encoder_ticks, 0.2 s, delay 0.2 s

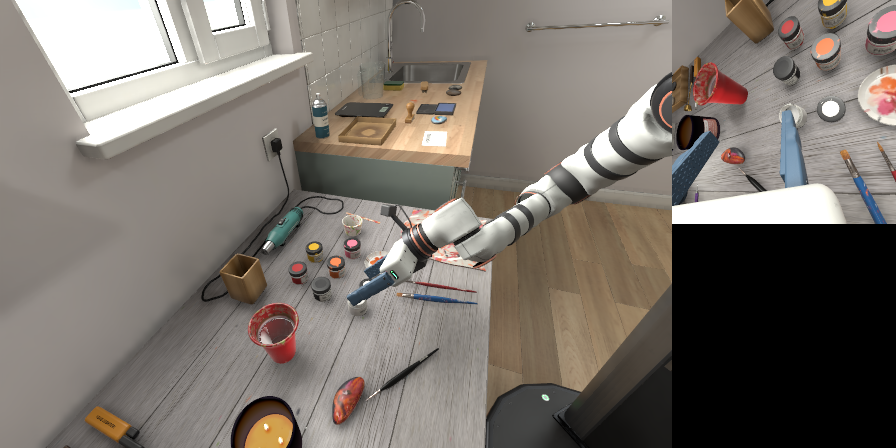R joints -20 34 110 -4 -53 -104, 429 -396 856, 66 -34 -67, -66 -68 -30, 96. Torso joints 793. Camera 632 22 1345, -25 -76 -60, -92 38 -9
1825,2437,3304,2003,1448,866,96,793

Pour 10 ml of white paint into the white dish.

1769,2411,3281,1915,1503,700,96,793
